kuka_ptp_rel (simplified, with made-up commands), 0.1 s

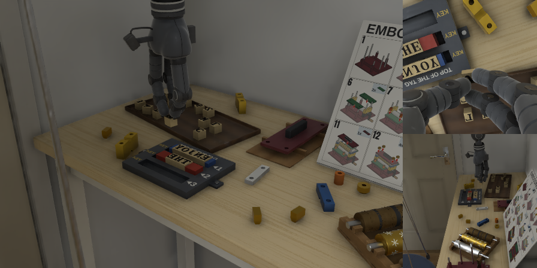R joints 72 27 -105 103 -69 -23 120, 632 -61 82, 3 1 -100, 72 69 2, 0, tips 0 -10 175, 15 12 179, -15 4 176. Torso joints 894. Base. Camera -155 -378 423, 86 28 -43, 31 -95 -2

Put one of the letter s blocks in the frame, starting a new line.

PTP_REL {A1 0.66, A2 0.56, A3 -1.66, A4 1.65, A5 1.12, A6 -0.09, A7 -10.27}
SET_torso({t1 1.0})
